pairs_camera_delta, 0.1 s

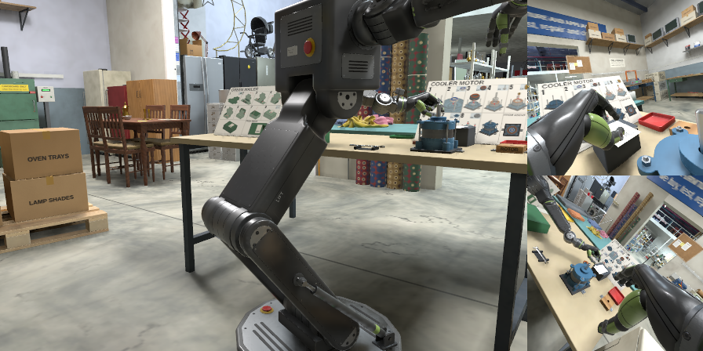R 644 -357 1127, 8 86 51, 18 -52 84, 88, tips 15 -5 124, 21 99 126, 4 98 126, -13 99 122, -28 99 105. L 679 -243 1573, 78 61 -14, -62 74 -26, 6, tips 15 -30 123, 17 -59 123, 6 -43 73, -10 -40 65, -21 -40 58. Base. Camera 968, -1 -98 -18

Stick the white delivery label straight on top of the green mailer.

R: position x=+0 y=+0 z=+0 grip=+1 thumb thumb_x=+0 thumb_y=-1 thumb_z=+0 index index_x=+0 index_y=-1 index_z=+0 middle middle_x=+0 middle_y=+0 middle_z=+0 ring ring_x=+0 ring_y=+0 ring_z=+0 little little_x=+0 little_y=+0 little_z=+0 | L: position x=+6 y=+14 z=+0 grip=-6 thumb thumb_x=+0 thumb_y=-4 thumb_z=-1 index index_x=-1 index_y=-1 index_z=+0 middle middle_x=+0 middle_y=+0 middle_z=+0 ring ring_x=+0 ring_y=+0 ring_z=+0 little little_x=+0 little_y=+0 little_z=+0
